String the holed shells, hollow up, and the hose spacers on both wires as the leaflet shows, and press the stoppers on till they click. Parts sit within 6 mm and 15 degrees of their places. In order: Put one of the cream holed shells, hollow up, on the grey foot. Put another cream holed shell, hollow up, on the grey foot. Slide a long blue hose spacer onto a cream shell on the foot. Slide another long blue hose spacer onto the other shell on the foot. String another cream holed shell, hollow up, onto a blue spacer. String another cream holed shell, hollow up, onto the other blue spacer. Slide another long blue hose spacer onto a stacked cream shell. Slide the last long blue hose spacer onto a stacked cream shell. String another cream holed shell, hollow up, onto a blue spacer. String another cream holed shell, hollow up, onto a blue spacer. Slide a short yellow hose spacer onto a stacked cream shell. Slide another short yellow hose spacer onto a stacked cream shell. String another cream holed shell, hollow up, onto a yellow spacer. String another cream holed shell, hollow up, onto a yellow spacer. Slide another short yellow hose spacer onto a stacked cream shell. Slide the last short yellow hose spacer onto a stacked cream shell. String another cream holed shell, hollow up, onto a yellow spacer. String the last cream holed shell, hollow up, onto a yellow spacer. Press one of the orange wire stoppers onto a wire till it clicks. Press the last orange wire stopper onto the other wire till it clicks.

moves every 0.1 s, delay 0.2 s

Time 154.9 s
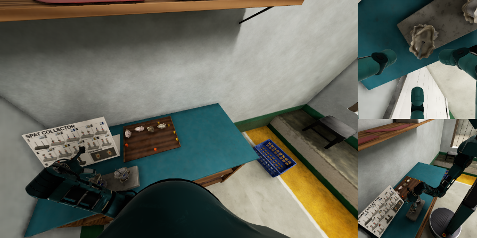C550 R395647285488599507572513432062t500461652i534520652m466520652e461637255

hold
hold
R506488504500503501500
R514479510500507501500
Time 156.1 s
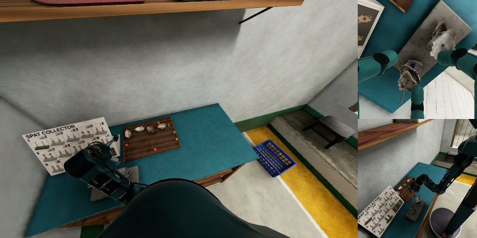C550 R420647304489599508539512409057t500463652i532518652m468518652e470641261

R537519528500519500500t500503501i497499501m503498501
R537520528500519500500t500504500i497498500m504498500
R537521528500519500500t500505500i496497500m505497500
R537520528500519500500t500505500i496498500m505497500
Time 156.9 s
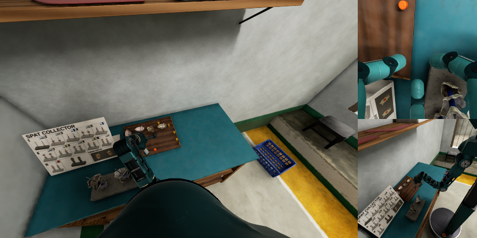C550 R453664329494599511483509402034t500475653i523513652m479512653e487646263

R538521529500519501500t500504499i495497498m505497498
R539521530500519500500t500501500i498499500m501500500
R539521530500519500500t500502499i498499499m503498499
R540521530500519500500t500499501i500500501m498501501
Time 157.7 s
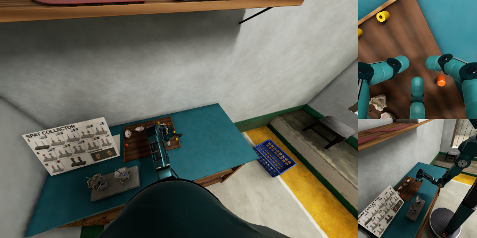C550 R486683355498599510432506427026t500479653i518511652m482510652e494643273

R525509520501510500500t500500499
R520506515501508500500
R511503508
hold
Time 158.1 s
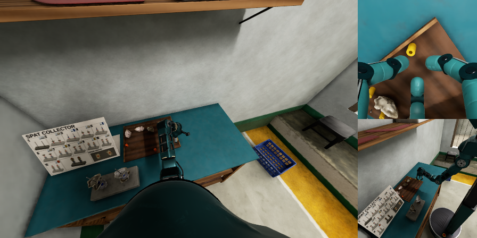C550 R499688364499599510420505440026t500479652i518511652m482511653e497640282

hold
hold
hold
hold
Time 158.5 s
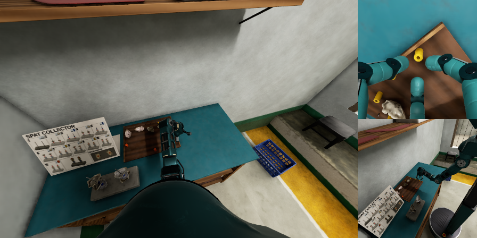C550 R501689366499599511419505442026t500479652i518511652m482511653e498639285

R500509501
R499518502
R499521502
R500519501t500502500i498499500m503498500
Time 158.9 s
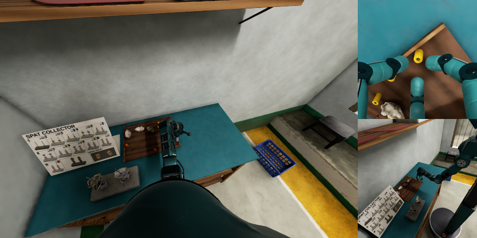C550 R501690366499599511419506442026t500479652i518511652m482511653e498639284

R500514500t500504500i496498500m505497500
R500508500i496497500
Rt500504501i496497500m505497500
Rt500504501i495497500m505497500
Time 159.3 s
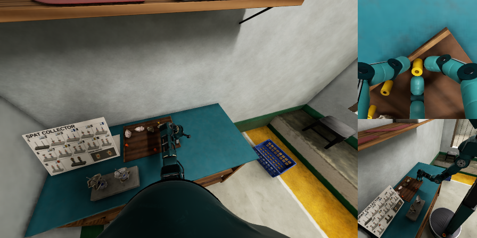C550 R501699366499599511419505442020t500481652i516509653m485509653e498638285

R500496500t500505500i495497500m505497500
R500492500t500506500i495497500m505497500
R500487500t500504498i495497497m505497497
R500482500t500509495i487493492m513493492
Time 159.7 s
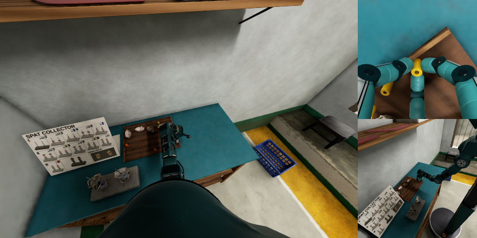C550 R501698366499599511419506442011t500485653i512507653m489506654e497638285

R500477500t500515491i480489486m520489486
R500477500t500516491i480488486m520488486
R500485500
hold
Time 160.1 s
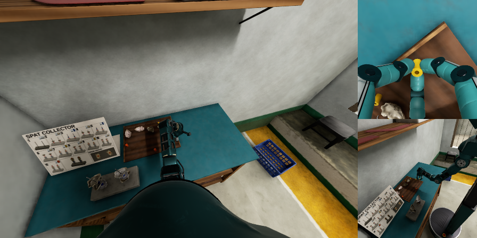C550 R501690367499599511419506442007t500487652i511506652m491505652e497638285

hold
hold
R492491493499496499500
R484481484499492499500
R476475476500488499500
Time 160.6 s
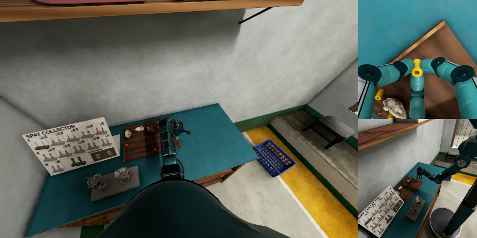C550 R501687366499599511419506442007t500487652i511506652m491505652e497638285

R470473472500485500500
R467472469499482500500
R466473468499481499500
R466475468499481499500
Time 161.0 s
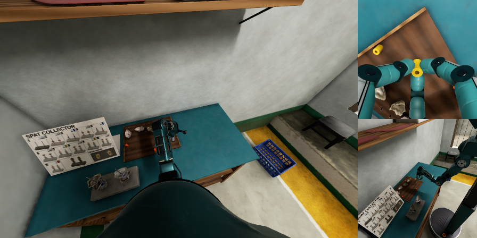C550 R491677357499599511430507429007t500487652i511506652m491505652e495642278

R466476469499481500500
R467478469499481500500
R468479470499481500500
R468480470499481500500
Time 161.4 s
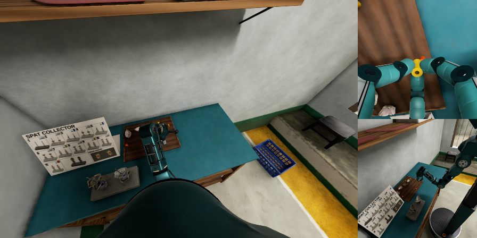C550 R476666344497599510452507412007t500487652i511506652m491505652e492644271

R468481471499481500500
R469483472499481500500
R469484473500481500500
R470485473500481500500
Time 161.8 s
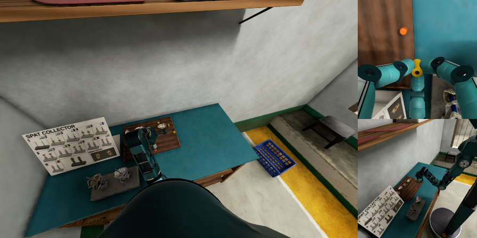C550 R463657330495600508479507403007t500487652i511506652m491505652e489645267

R471486473499481500500
R470486472499481500500
R470487472499481500500
R471489473500481500500
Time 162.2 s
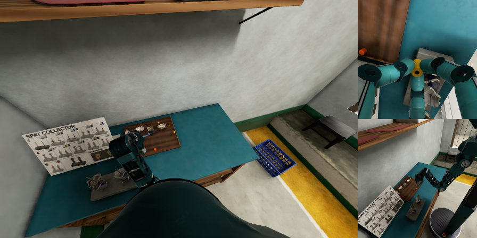C550 R450651319494600507507508401007t500487652i511506652m491505652e484644265

R471491474500482500500
R472492474499482500500
R473494475499483500500
R476496478500485500500
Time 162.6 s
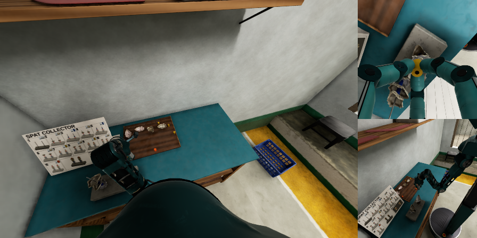C550 R437646306493600505535508407007t500487652i511506652m491505652e478643263

R482498483500488500500
R490499491
R497500497500498501500
R500500500
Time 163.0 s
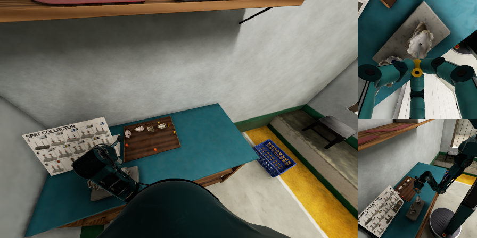C550 R427644297493600504555507417007t500487652i511506652m491505652e474642261

hold
R500501500
R500507500
R500513500
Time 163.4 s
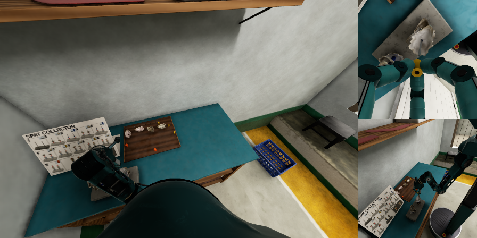C550 R426644296492600504556508418007t500487652i511506652m491505652e473642261

R500513500
R500509500
R500507500
R500506500
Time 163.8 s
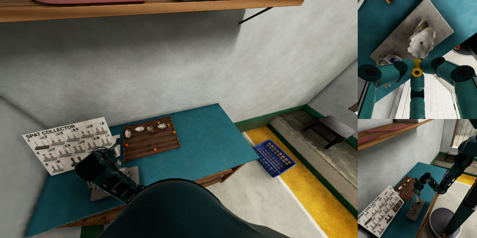C550 R426648296492600504556508418007t500487652i511506652m491505652e476643259

R500503500
hold
hold
R500514500
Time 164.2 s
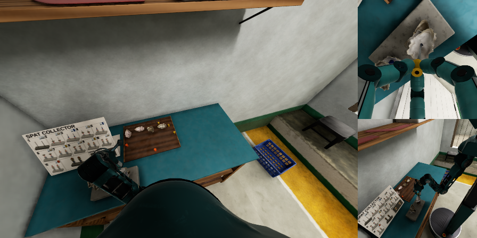C550 R426650296492600504556508418007t500487652i511506652m491505652e478644258

R500528500
R500533499i480488486m520490487
R500531499t500511494i484491490m515492491
R501521500t500504498i494497497m505497497
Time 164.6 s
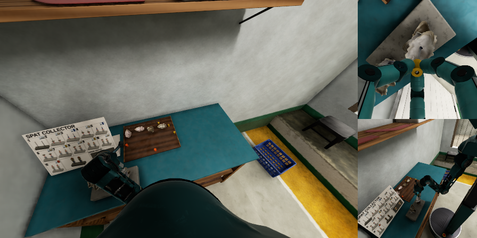C550 R426656296492600503556507418007t500487652i511506652m491505652e482646256

R501510500t500499500i501500500m499500500
R500503500500500500500i501501500m499501500
Rt500499500i501501500m499501500
Rt500498500i502501500m498501500
